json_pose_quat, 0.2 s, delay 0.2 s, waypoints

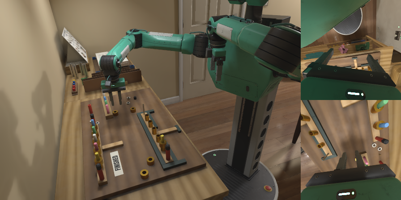R 605 -354 159, 1 0 -100, 87 -49 1, 28. L 247 -38 293, -1 0 -100, 67 74 -1, 110. Base. Camera 1006 483 678, -51 -70 -50, -78 62 -8
{"right": {"position": [0.605, -0.354, 0.159], "rotation": [0.001, 0.864, 0.503, 0.003], "gripper": 0.028}, "left": {"position": [0.247, -0.038, 0.293], "rotation": [0.004, -0.358, -0.934, 0.003], "gripper": 0.110}, "base": [0.000, 0.000, 0.000]}

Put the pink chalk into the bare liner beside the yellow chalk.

{"right": {"position": [0.614, -0.454, 0.133], "rotation": [0.000, 0.676, 0.737, 0.003]}, "left": {"position": [0.247, -0.037, 0.294], "rotation": [0.004, -0.352, -0.936, 0.001]}, "base": [0.000, 0.000, -0.001]}
